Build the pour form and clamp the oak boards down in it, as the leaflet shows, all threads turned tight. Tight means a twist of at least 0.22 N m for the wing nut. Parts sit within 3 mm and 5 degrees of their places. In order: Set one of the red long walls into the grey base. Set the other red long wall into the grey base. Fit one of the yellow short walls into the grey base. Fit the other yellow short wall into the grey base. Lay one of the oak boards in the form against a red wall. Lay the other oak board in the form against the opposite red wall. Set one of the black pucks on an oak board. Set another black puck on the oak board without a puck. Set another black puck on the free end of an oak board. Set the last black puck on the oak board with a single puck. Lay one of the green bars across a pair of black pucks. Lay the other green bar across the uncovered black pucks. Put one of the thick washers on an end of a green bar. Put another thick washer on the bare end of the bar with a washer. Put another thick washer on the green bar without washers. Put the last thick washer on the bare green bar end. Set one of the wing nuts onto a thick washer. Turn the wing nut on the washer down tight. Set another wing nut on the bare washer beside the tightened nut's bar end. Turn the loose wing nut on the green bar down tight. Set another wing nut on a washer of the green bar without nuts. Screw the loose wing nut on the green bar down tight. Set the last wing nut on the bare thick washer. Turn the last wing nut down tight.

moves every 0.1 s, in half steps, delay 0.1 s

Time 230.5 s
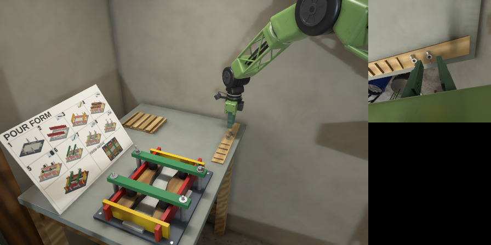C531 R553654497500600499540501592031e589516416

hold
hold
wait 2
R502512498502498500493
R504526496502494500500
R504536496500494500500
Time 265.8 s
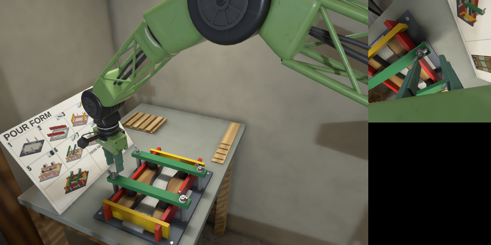C531 R442637404500600500422499562044e520505353

R460500463498480500500
R462500476
R499502494500500500500
R538506506
R539514510
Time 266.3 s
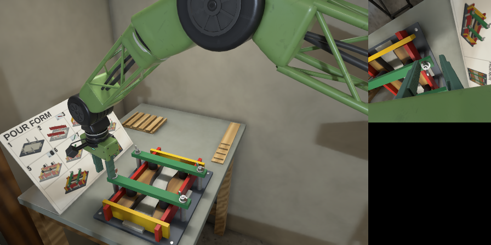C531 R440638400500600500417500555044e518505350

R517524506
R502522502
R500506502
hold
R500502500500500500460
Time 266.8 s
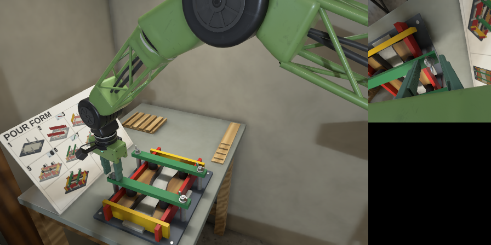C531 R442641401500600500417500555044e518506351

R500502500500500500460
R500500500500500500460
R500500500500500500463
R500500500
hold
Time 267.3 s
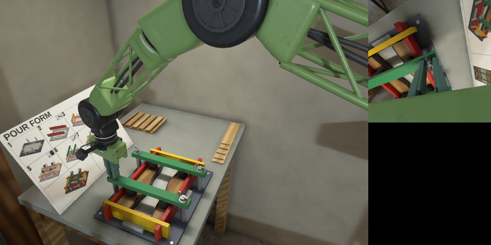C531 R442641400500600500417500555015e518506351

hold
hold
R500500500500534500500
R500500500500568500500
R500500500500582500500
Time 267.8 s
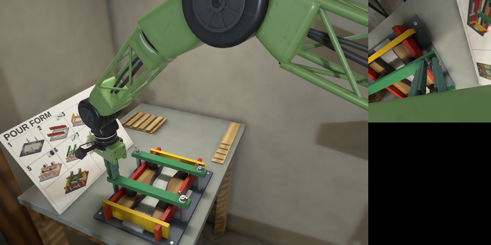C531 R442641400500600500438500579014e518506351

R500500500500582500500
R500500500500582500500
R500500500500584500500
R500500500500584500500
R500500500500582500500
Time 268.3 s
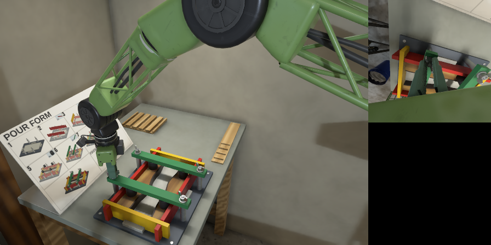C531 R442641400500600500502500600014e518506351

R500500500500582500500
R500500500500582500500
R500500500500578500500
R500500500500572500500
R500500500500560500500
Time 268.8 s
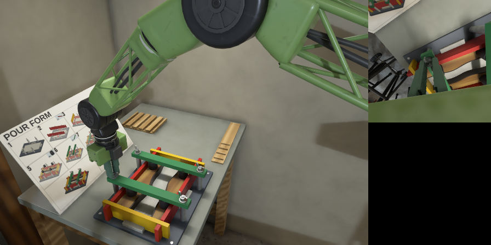C531 R442641400500600500567500574014e518506351

R500500500500552500500
R500500500500550500500
R500500500500546500500
R500498500500536502500
R500498500500526502500
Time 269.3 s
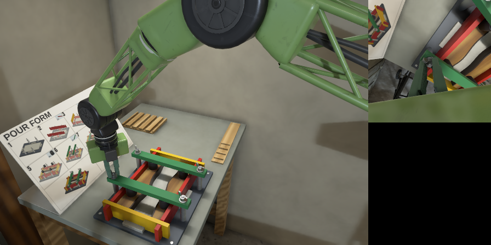C531 R442641400500600500592500540014e518506352

R500500500500520500500
R500500500500518500500
R500500500500494500500
hold
hold
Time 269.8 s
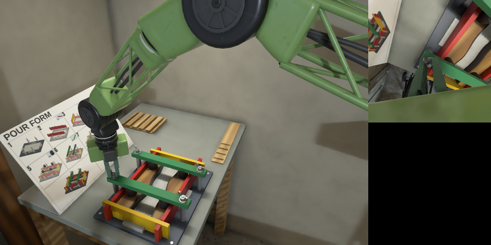C531 R442641400500600500593500537014e518506352

hold
hold
R500500500500500500514
hold
hold
hold
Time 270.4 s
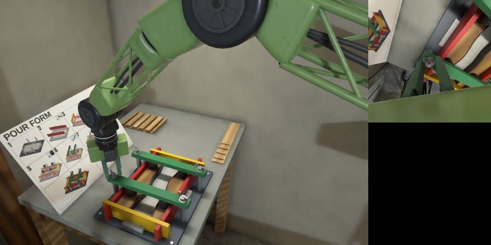C531 R442641400500600500593500537028e518506352

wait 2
R500486500
R500472500
R500450500
R500436500500500500532
R500420500
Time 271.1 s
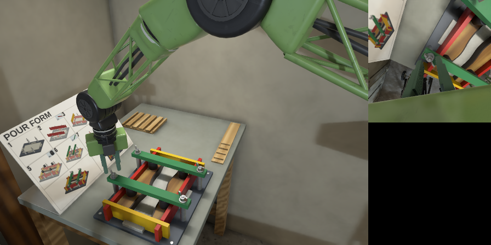C531 R442630400500600500593500538030e520499350

R500410500
R500412500
R500422500
R500444500
R500462500
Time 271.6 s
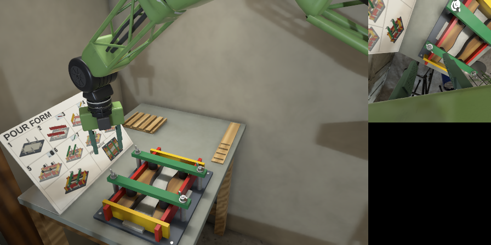C531 R442611401500600500593500537060e525487347

R500482500
R500494500
hold
hold
hold
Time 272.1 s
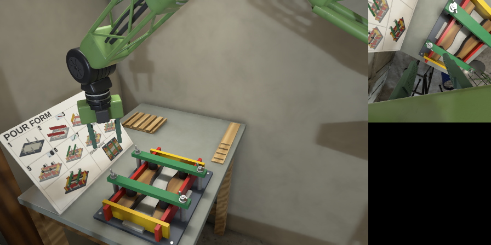C531 R442609400500600500593500537060e526485347

hold
hold
hold
hold
hold
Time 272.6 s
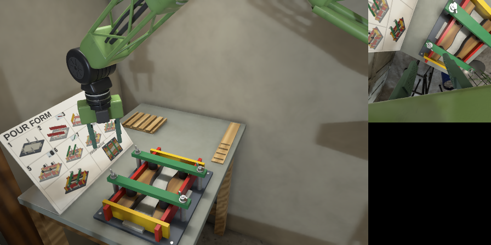C531 R442609400500600500593500537060e526485347

done
